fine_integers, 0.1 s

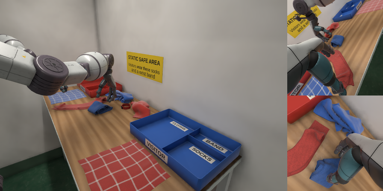R 725 77 81, -53 -15 -84, 81 22 -55, 76, tips 21 10 153, 30 107 155, 6 106 155. L 451 252 132, 7 -5 -100, -82 57 -8, 119, tips 21 14 152, 30 -130 153, 6 -130 154. Base. Camera 382 -884 477, 54 76 -36, 82 -57 1
72518,7740,8145,-16456,-21638,6449,7624,2145,1000,15322,2959,10739,15496,573,10589,15469,45062,25247,13162,-14357,27497,-1158,11900,2112,1401,15176,3015,-12971,15347,583,-13031,15435,0,0,0

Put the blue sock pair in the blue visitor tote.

72013,7585,9141,-16987,-22355,5307,8004,2151,787,15299,2948,10889,15475,570,10851,15490,45065,25245,13140,-14361,27498,-1146,11900,2133,1342,15155,3010,-12965,15349,570,-12981,15480,-14,-7,1
